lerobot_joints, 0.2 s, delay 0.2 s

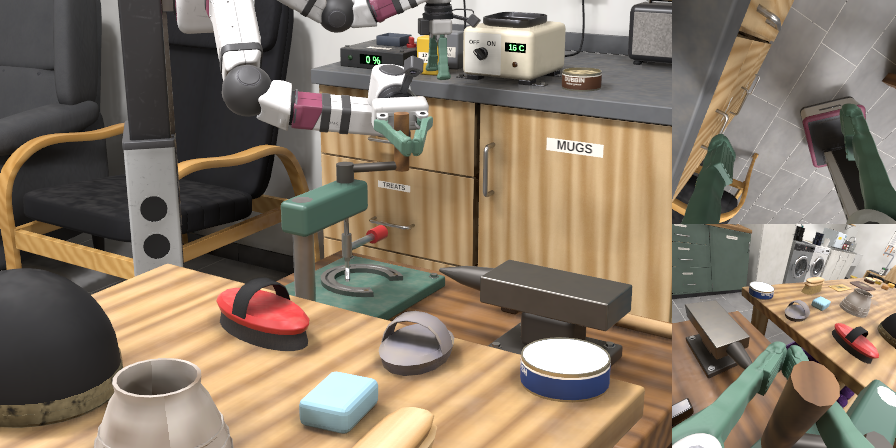R joints -5 48 85 -28 -85 -83, 300 -687 985, -4 -97 -24, -100 4 0, 0. L joints 52 6 63 11 -113 13, 561 210 929, 0 0 -100, 0 -100 0, 100. Torso joints 787. Camera -49 -2283 1395, 14 94 -31, 99 -15 -3
{"right_j1.pos": -5.0, "right_j2.pos": 48.4, "right_j3.pos": 85.4, "right_j4.pos": -27.6, "right_j5.pos": -85.4, "right_j6.pos": -83.0, "right_grip.pos": 0, "left_j1.pos": 52.5, "left_j2.pos": 6.4, "left_j3.pos": 62.6, "left_j4.pos": 11.2, "left_j5.pos": -112.6, "left_j6.pos": 13.1, "left_grip.pos": 100, "t1.pos": 786.8}

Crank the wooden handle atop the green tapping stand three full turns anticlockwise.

{"right_j1.pos": -13.6, "right_j2.pos": 42.7, "right_j3.pos": 103.7, "right_j4.pos": -33.5, "right_j5.pos": -97.6, "right_j6.pos": -85.1, "right_grip.pos": 40, "left_j1.pos": 52.3, "left_j2.pos": 6.2, "left_j3.pos": 63.1, "left_j4.pos": 11.1, "left_j5.pos": -112.9, "left_j6.pos": 13.1, "left_grip.pos": 100, "t1.pos": 786.9}
